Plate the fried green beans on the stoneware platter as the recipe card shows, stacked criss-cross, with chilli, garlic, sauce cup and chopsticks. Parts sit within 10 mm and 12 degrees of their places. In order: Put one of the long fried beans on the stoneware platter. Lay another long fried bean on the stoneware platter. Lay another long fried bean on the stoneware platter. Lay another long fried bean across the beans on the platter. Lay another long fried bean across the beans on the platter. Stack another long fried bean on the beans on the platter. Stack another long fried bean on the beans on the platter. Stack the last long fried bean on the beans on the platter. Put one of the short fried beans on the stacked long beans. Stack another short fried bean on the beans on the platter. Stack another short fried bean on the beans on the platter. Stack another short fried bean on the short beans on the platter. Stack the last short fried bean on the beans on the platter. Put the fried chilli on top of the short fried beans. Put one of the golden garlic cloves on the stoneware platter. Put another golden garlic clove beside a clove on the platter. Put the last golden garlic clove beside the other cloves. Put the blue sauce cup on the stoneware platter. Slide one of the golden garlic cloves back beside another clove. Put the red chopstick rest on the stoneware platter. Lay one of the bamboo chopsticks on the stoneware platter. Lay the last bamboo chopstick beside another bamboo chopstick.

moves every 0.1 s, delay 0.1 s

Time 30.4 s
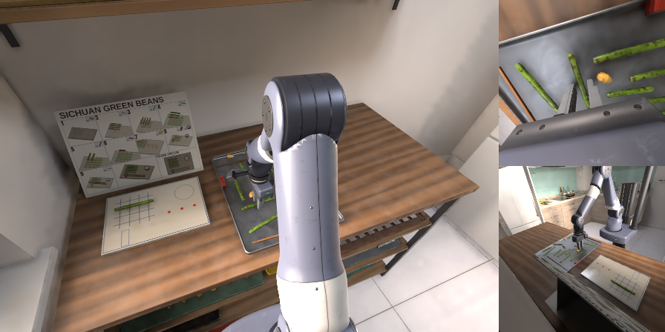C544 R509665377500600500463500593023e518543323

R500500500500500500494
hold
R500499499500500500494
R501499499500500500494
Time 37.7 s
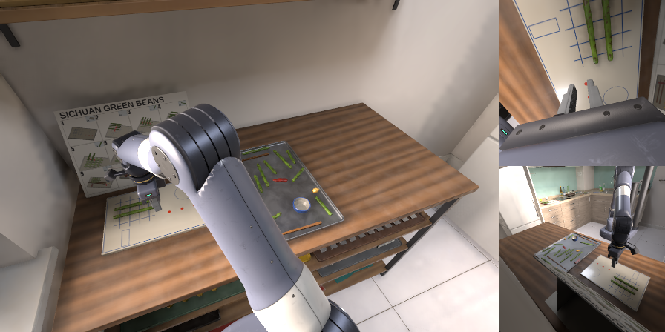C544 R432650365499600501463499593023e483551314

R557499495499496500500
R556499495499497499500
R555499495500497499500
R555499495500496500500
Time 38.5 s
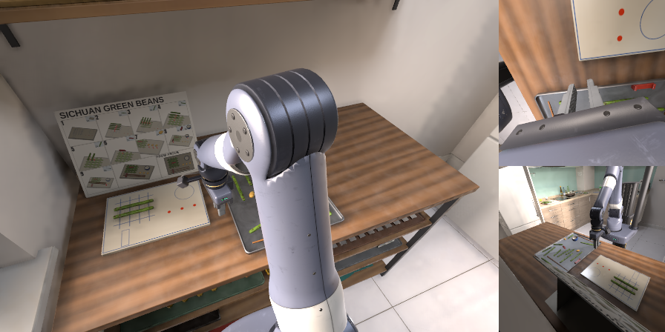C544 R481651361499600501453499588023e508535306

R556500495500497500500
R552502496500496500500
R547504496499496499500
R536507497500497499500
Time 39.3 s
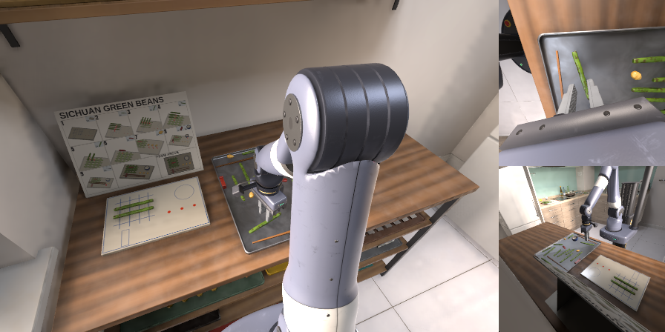C544 R513654357500600500446500584023e522532303

hold
hold
R500500500
R499501500
hold
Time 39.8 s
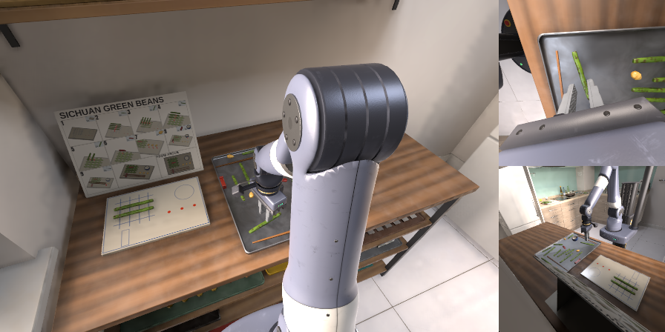C544 R513654358500600500446500584023e522532303

R500500500
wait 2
R502509501
R503518502
R502521501
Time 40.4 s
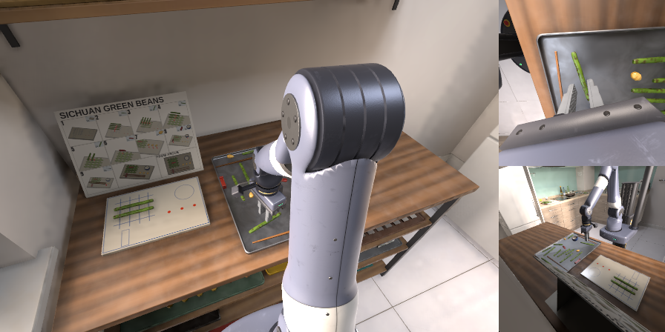C544 R513656358500600500446500584023e522533305

R501518500
R501514499
R501509499
hold
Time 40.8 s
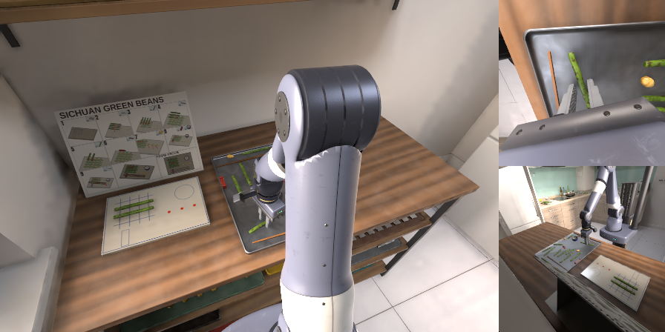C544 R514664358500600500446500584023e521536311

hold
R500500500500500501494
R500500500
R500499500500500500494
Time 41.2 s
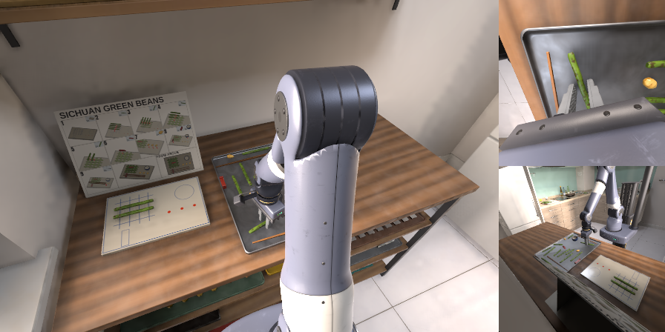C544 R514665358500600500446500584020e521536312

R500499500500500500494
R501500499500500500495
R501500499500500500497
hold
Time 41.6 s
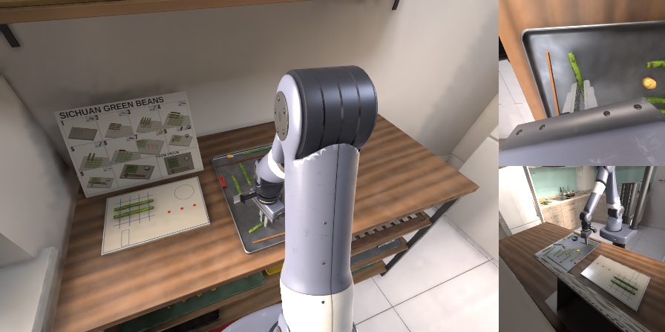C544 R514665358499600500446500584011e521536312

R500500500500500500497
R500500500500500500497
R500500500500500500497
hold
R501500500500500500497
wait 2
R500500499
hold
R500500498
hold
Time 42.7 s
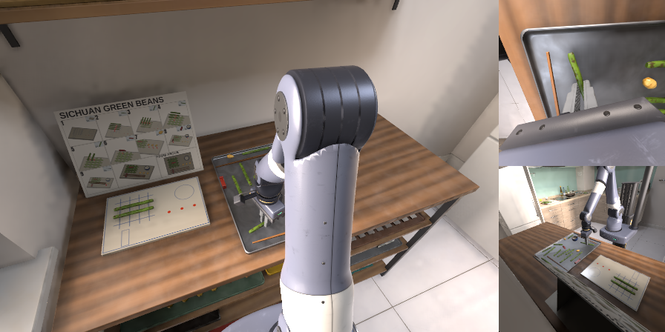C544 R514665358500600500446500584010e521536312

hold
hold
R500489500
R498477500
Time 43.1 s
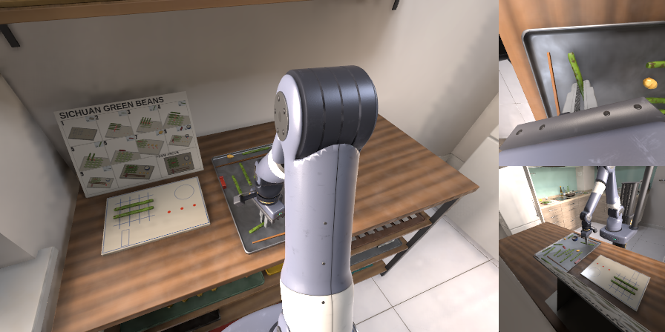C544 R514664358500600500446500584010e521536312

R487473500501501500500
R473475500500502500500
R459481501500503500500
R451490501500503500500
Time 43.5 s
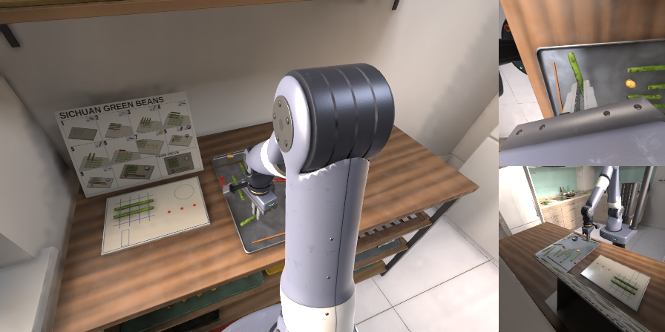C544 R505653358500600500448500585010e520533304

R448496500500503500500
R446499500500504500500
R446500500500504500500
R446501501500504501500
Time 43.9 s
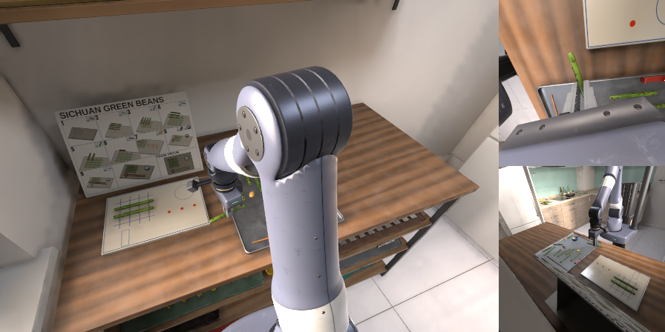C544 R482652359501600500452500588010e511534304

R445501501500504501500
R447500500500503500500
R447500500500503500500
R447500501500504501500
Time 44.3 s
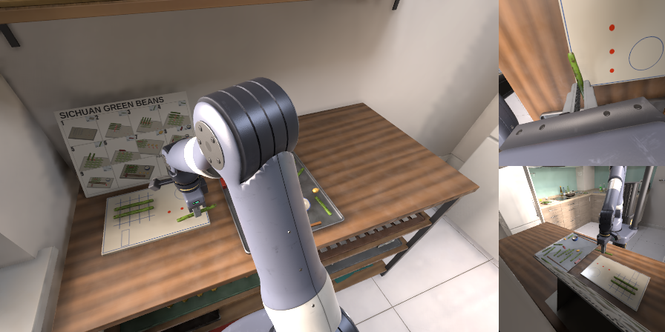C544 R458652359501600500457500590010e499539308

R446500501500504501500
R447500500500503501500
R446501500501503501500
R447501500501504501500
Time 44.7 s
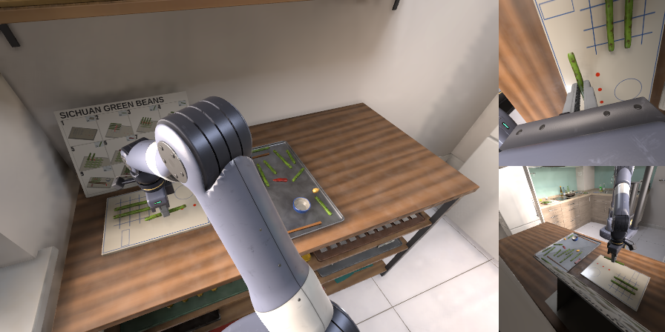C544 R434652360501600500462500593010e486546311

R451502500500504500500
R456504500500503500500
R465507500500503501500
R477508500
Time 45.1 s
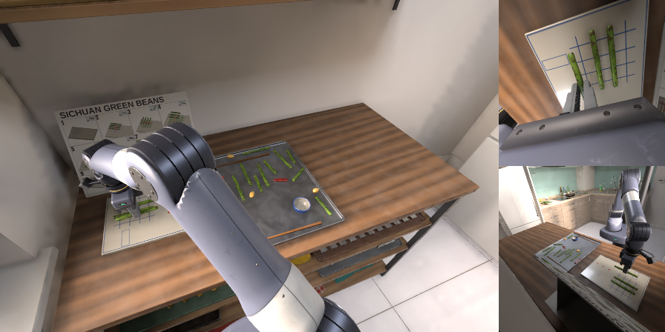C544 R413653360501600500467500594010e474557313

R489505500500501501500
R498501500
hold
hold
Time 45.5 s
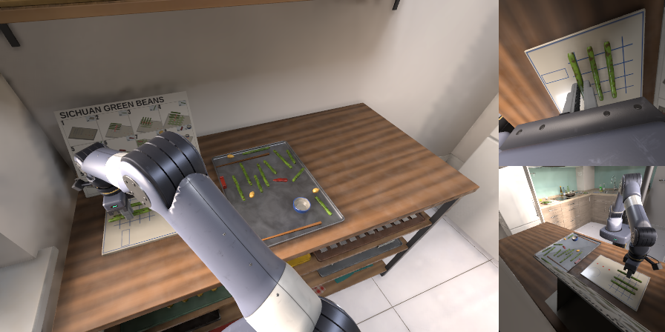C544 R408656361500600500469500595010e469562315

hold
hold
hold
R502498500
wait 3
R501506501
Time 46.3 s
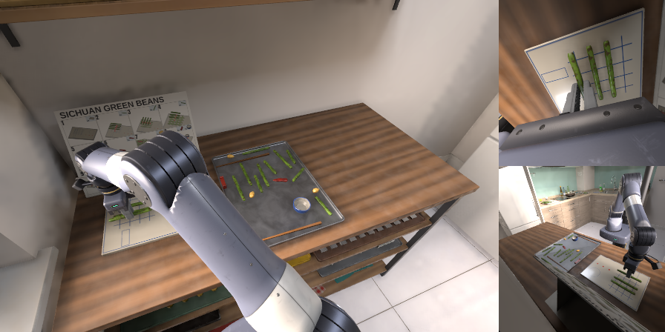C544 R408655361500600500469500595010e470562315

R501513501
R502513501
R502510500
R501507499
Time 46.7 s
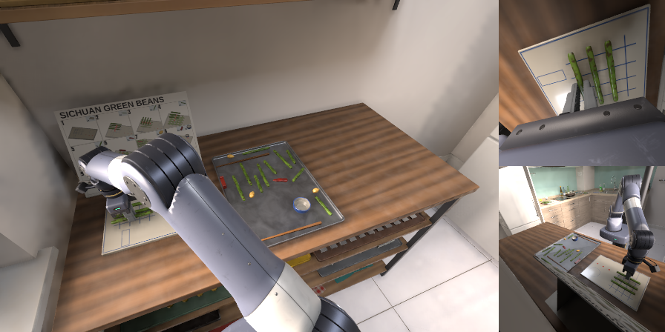C544 R409660361500600500469500595010e469564316

R501505499
hold
R501500500
hold
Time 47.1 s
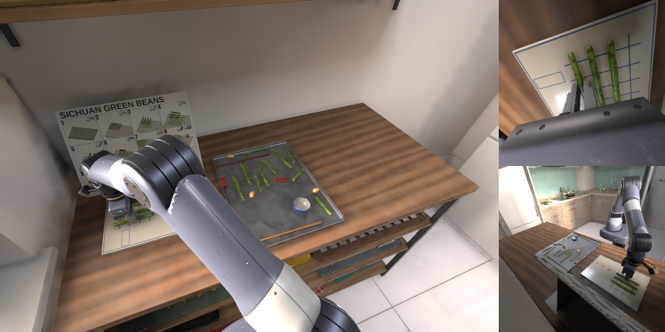C544 R409662361500600500469500595010e468565316

hold
R501499499500501500507
hold
hold
hold
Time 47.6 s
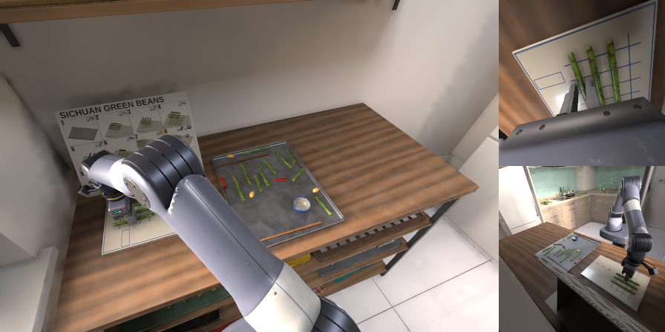C544 R408662361500600500469500595017e468565316

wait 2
R501487500
R503476501500500500506
R514473507500504500500
R528477515500509500500
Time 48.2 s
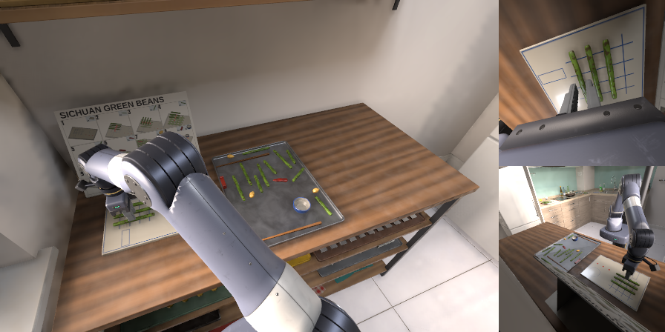C544 R409656362500600500470500595022e469563315

R539483522500513500500
R546490526500514500500
R549496527500514500500
R549498527500515500500
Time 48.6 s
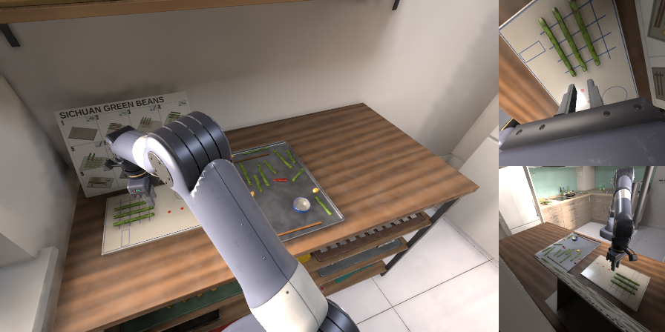C544 R427650372500600500489500599023e479556318

R549499528501515500500
R550499528501515500500
R550499527500514500500
R549499527500514499500
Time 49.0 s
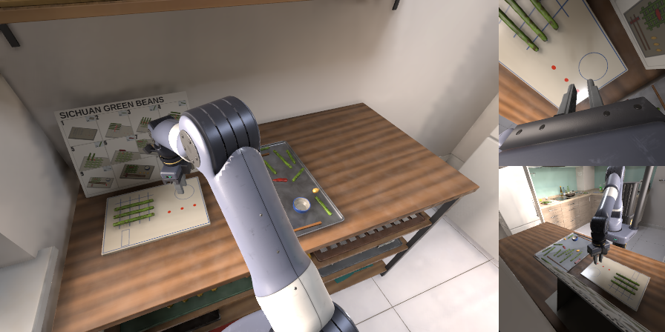C544 R448650384499600500512500599023e490552322

R549499528500515499500
R550499528500515500500
R550499528500515500500
R550499528501515500500
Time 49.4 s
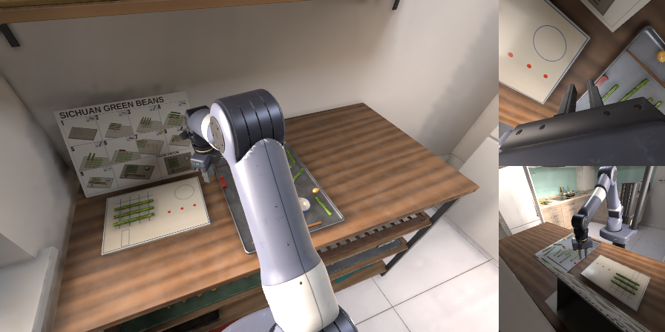C544 R470650396500600500533500594023e500552328

R550499528501514500500
R549499528500514500500
R549500528500515499500
R549500528500515499500
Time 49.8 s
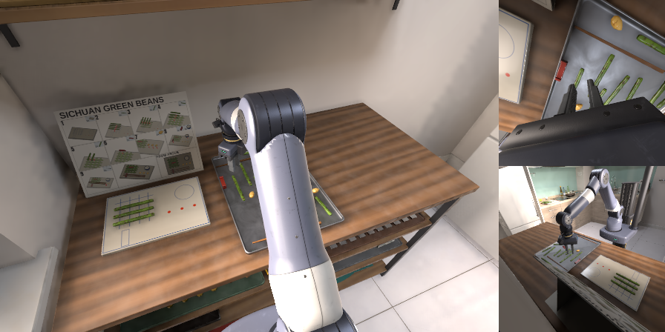C544 R491650408499600500553501585023e509554334

R548499527500514500500
R550499528501515500500
R549500527501515499500
R549501527500515499500
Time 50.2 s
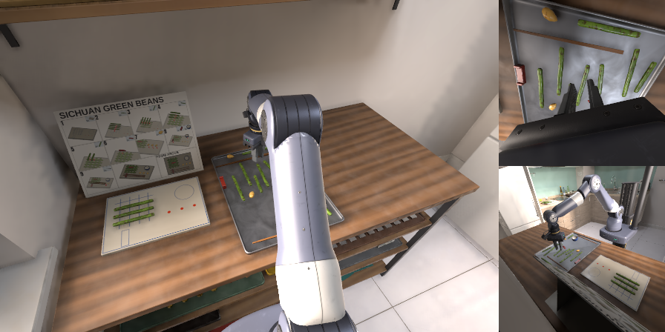C544 R512650420500600500571500571023e519560341

R546502526500514500500
R541504523501514500500
R531506517501512500500
R522508512500509500500
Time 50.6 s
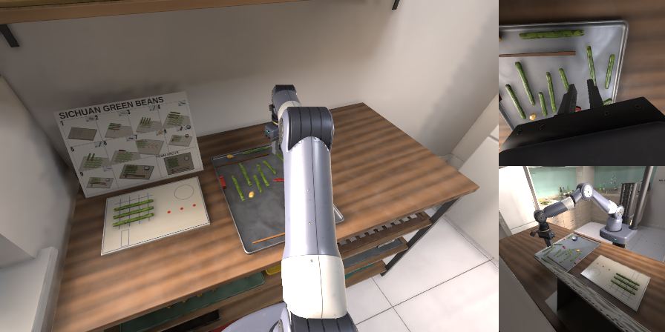C544 R532651431500600500584500554023e528570349

R511505506500505499500
hold
R499499499501500500500
hold
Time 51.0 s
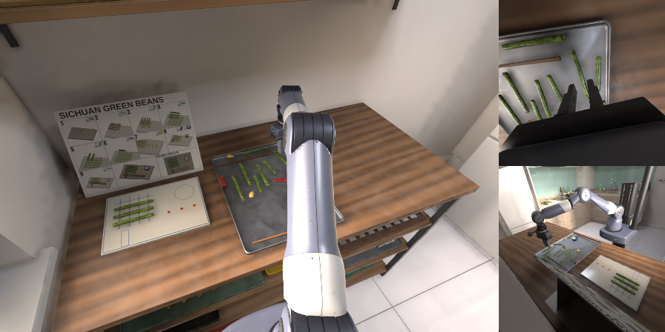C544 R536653433500600500588500548023e531575351

hold
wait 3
R499499498
hold
hold
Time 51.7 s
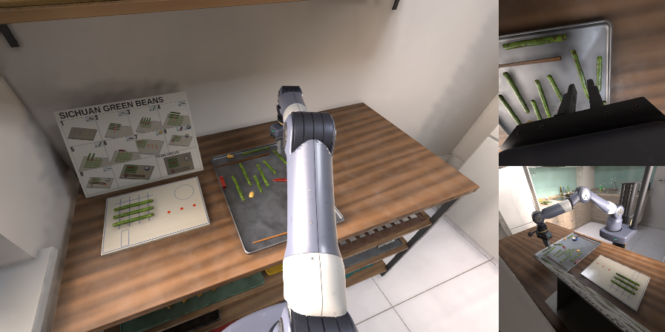C544 R535653433500600500588500548023e531574351

hold
R496494494503502501500
R491490488505504503500
R483489478507506504500
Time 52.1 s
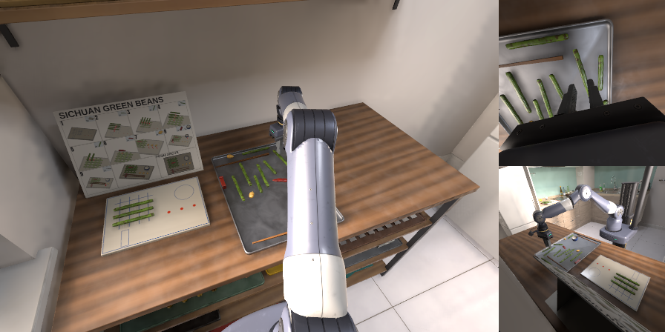C544 R534652431499600503589500546023e531572349

R478493471508507503500
R475495467508507503500
R475498467508506504500
R477501470508506504500
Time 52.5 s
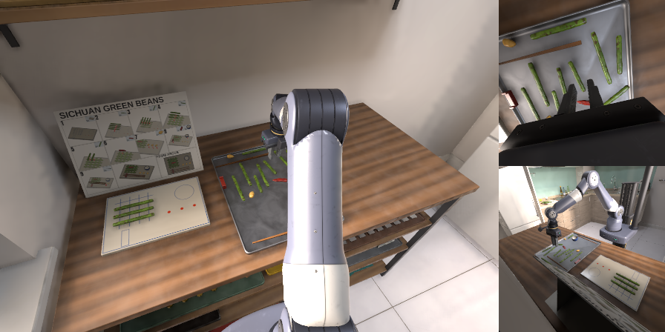C544 R524650419495599515593499537023e528555337

R479504472507506503500
R484506478506506502500
R489507486505504502500
R495505493503502501500
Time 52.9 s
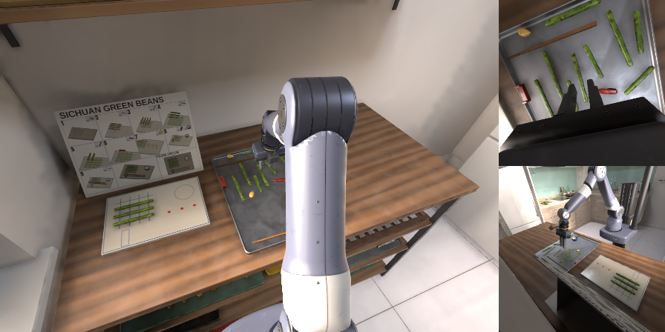C544 R516652409493596526596500529023e524546327

hold
R500499499
hold
R500501500
R500510502500500501500
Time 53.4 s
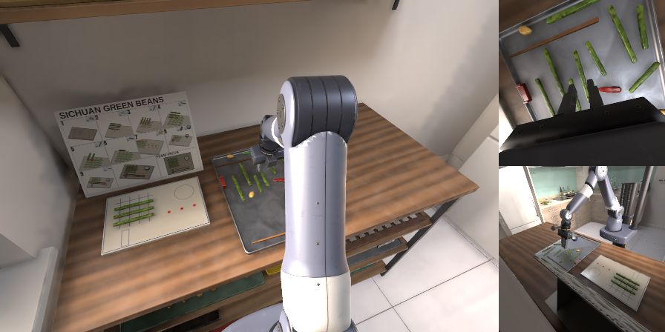C544 R515653408492596528596500528023e523545326

R500518504
R500521505
R499519504
R499513503
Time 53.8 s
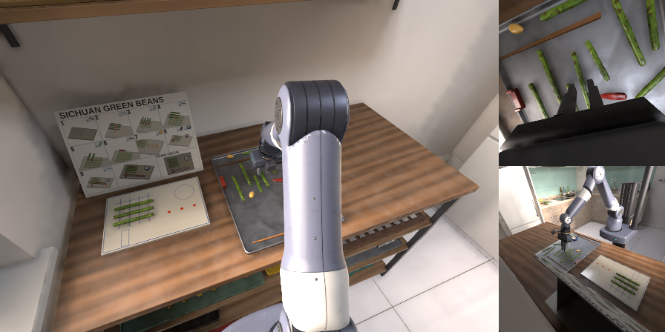C544 R515661410492596528596500527023e523548330

R499508502
R500503501
hold
hold
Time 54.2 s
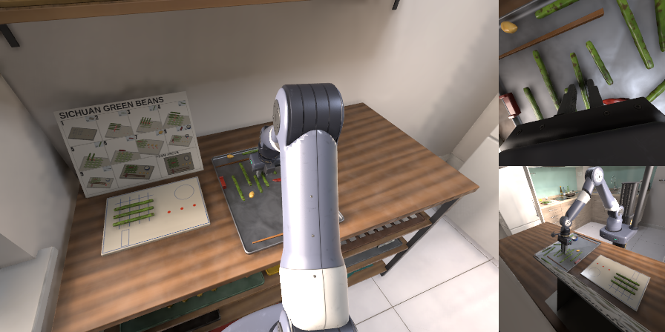C544 R514664411492596528596500527023e523551333

R500499499500500500494
hold
R500499499500500500494
hold
R501500499500500500496
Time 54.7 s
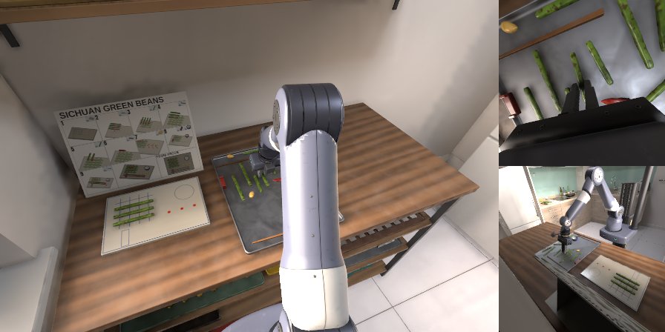C544 R514664411492596528596500527012e523551333

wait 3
R500500499500500500497
R500500499500500500497
R500500499500500500497
hold
hold
R502488496
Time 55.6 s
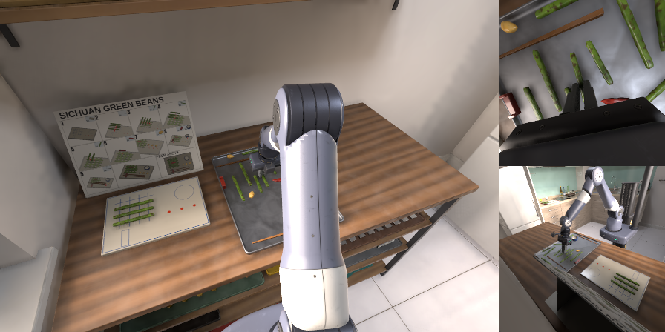C544 R514664411492596528596500527010e523551333

R501477493
R490472492501494500500
R477476492500488500500
R465482490500484500500
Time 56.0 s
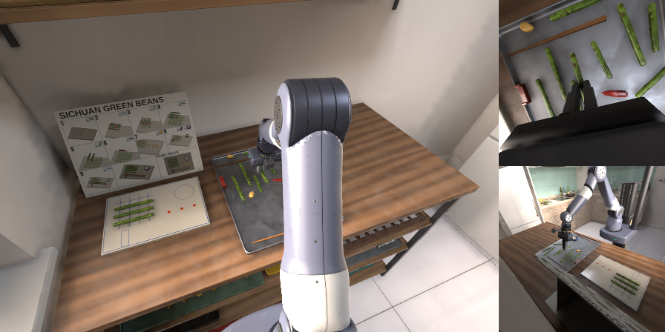C544 R511655409490596528594500533010e523547328

R457488489500482500500
R455494488500482500500
R454497488500482501500
R454499487500482501500
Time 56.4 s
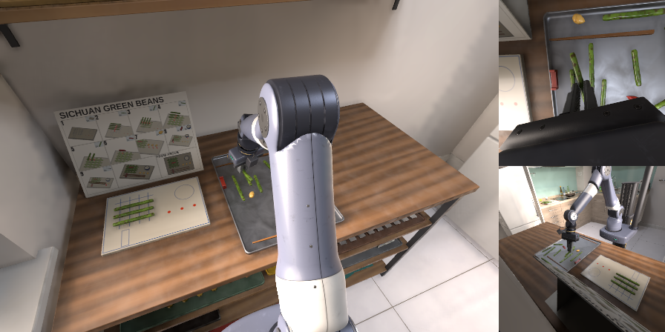C544 R492651404484596524582500557010e517544324

R454500488500481500500
R454499488500481500500
R452499487500481501500
R454500488500482501500
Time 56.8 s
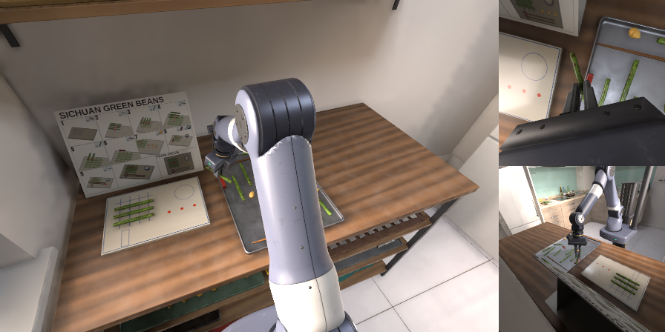C544 R472651399478596518563500578010e509546324

R454500488500482500500
R454499488500482500500
R454499488500482501500
R455499488500482501500
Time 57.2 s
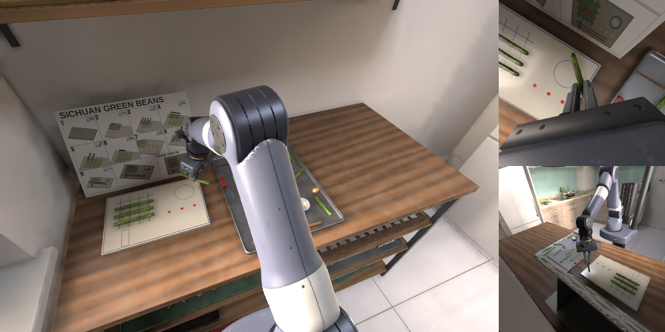C544 R451651395474596512539499592010e500549325

R455499487500481501500
R454500487500481500500
R453500488500481500500
R455499488500482501500
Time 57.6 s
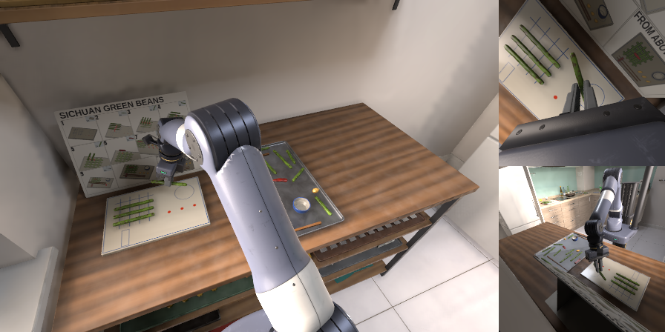C544 R430651390472596504511499599010e490555326

R454500488500482501500
R457502489500482501500
R462504490500482500500
R471506491500485500500
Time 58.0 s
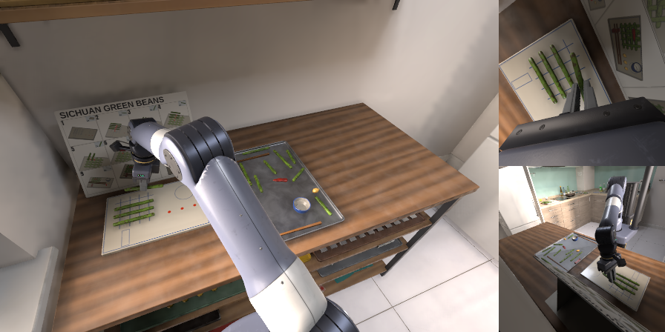C544 R410652385471596496483499599010e480564328

R480507494500488501500
R491504497500494501500
hold
hold
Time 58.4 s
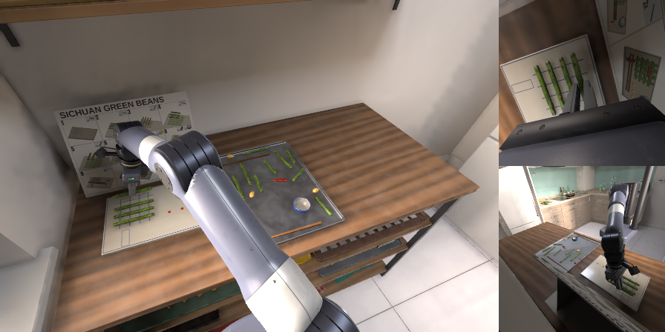C544 R403654383472596492469499595010e474572329

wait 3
R502499500
hold
R502498500
hold
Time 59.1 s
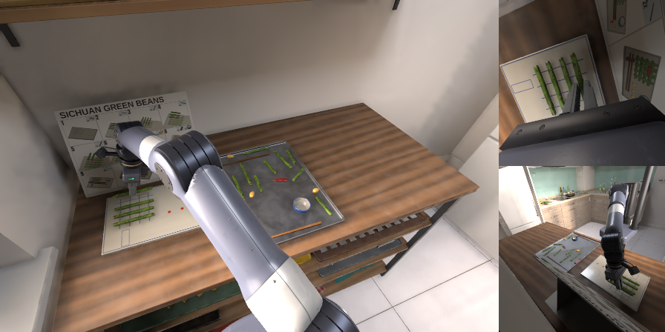C544 R403654383472596492470499595010e474572329

hold
R500506498499499500500
R498514496
R497514497500499500500
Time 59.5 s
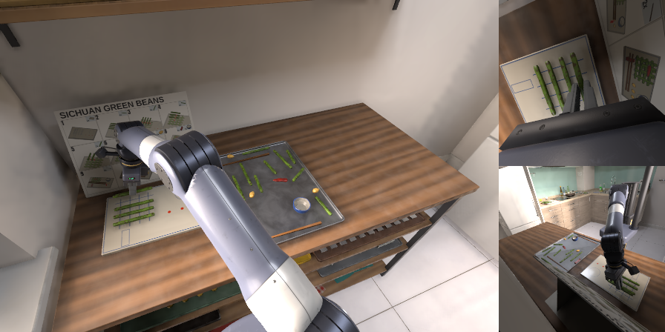C544 R403655383472596491469500595010e473573330

R498509498
R500506499
R501505499
R501503499
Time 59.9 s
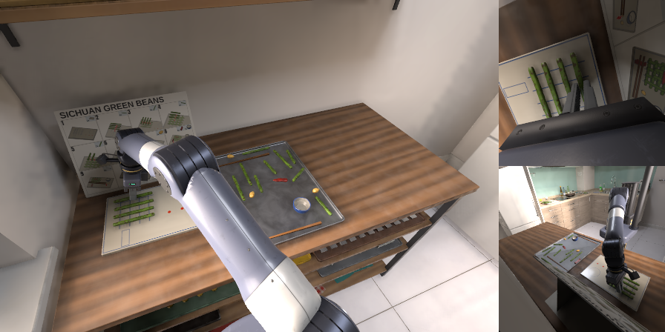C544 R401660383472596491468500595010e472576330

hold
hold
hold
R501498499500500500507
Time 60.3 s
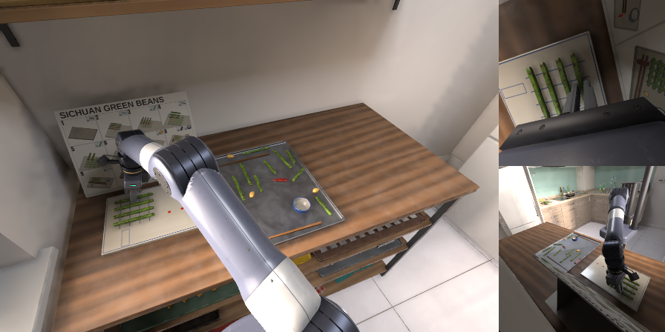C544 R401661382472596491468500595010e472576330

hold
hold
hold
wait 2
R504488501
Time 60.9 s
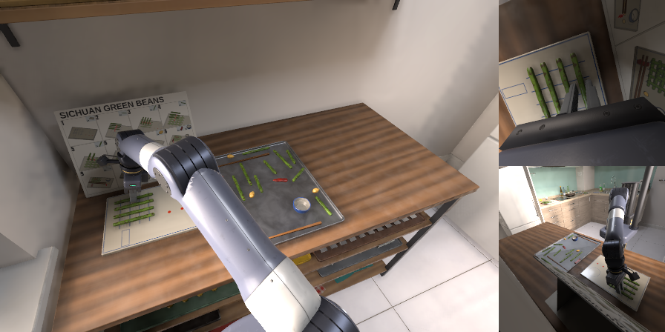C544 R401661382473596491468500595017e472576330

R509476503
R519472510501500497500
R529477516503500492500
R537484523504500490500
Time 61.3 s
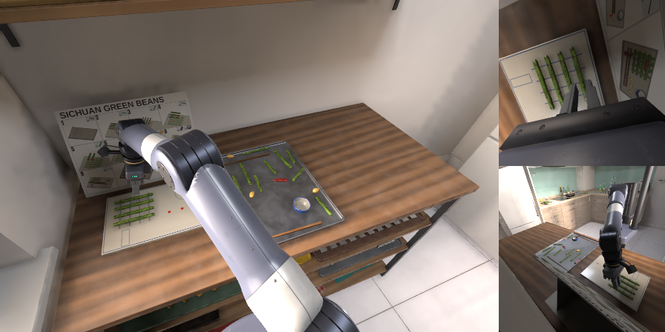C544 R407653385476597492468500595017e474572330

R544490526503500490500
R548496528503500491500
R548498529503499492500
R547499528503499493500
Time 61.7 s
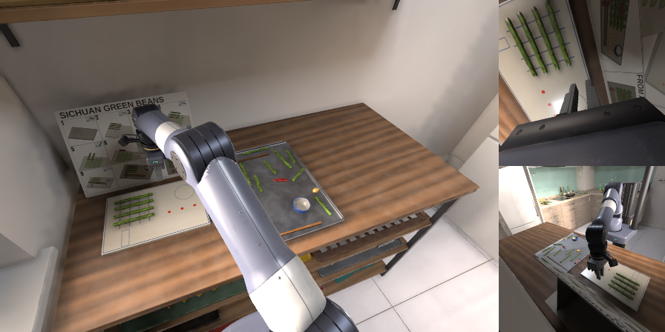C544 R426649397490599497468500595017e480570333

R549499529502500493500
R547499528502500494500
R547500528502500495500
R549500529502500495500
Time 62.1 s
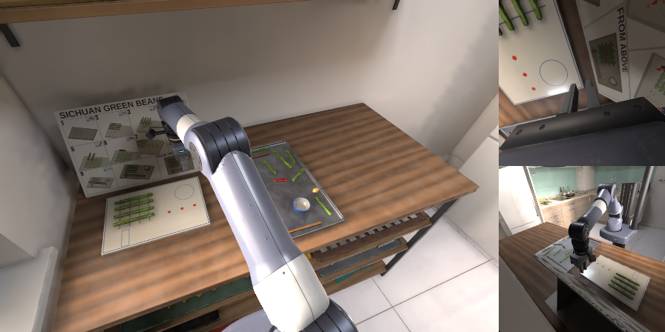C544 R447649409499600500468500595017e487571338

R548499529502500494500
R548499529503500494500
R547499528503499494500
R547500528502499494500
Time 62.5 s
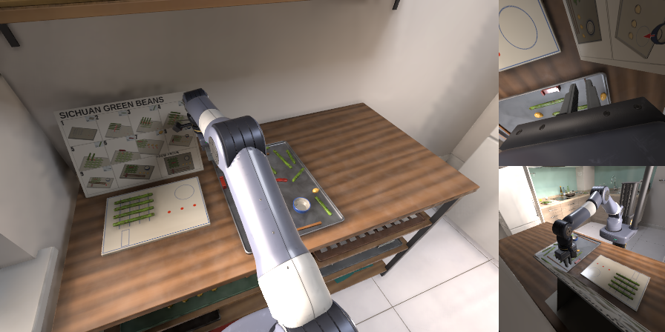C544 R467649422507600503468500595017e495573344

R548500529503500493500
R547500528503500492500
R547500528504500490500
R544503526504500489500
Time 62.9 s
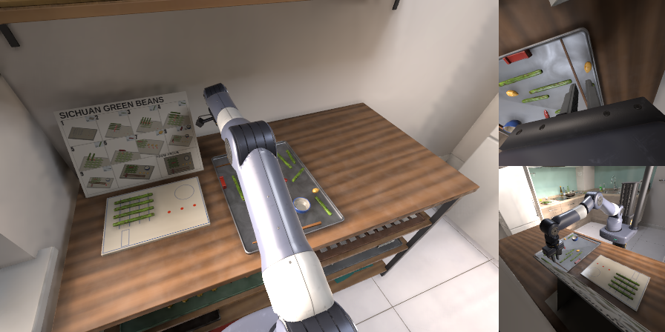C544 R488650434519598506467500594017e502580350

R540504524504500489500
R530507518504500489500
R521508512505500490500
R511505506503499494500
